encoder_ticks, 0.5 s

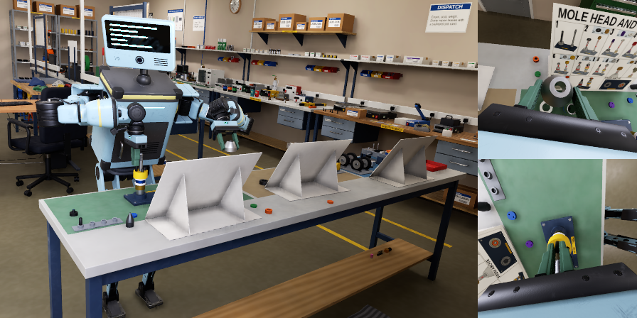R joints 114 43 -86 118 -88 93 162, 431 -170 987, 1 0 -100, -100 -5 -1, 10. L joints 94 46 -57 118 -129 88 53, 571 199 1062, 67 -10 -74, -15 -99 0, 57. Torso joints 435. Base. Camera 1902 -775 1438, -77 59 -25, 59 80 9
3345,2540,1071,3387,1047,3111,3887,10,3115,2569,1397,3393,579,3045,2645,57,435,0,0,2048

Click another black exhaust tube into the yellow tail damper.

3334,2540,1066,3387,1035,3103,3886,0,3116,2569,1398,3395,579,3046,2646,47,435,0,0,2048
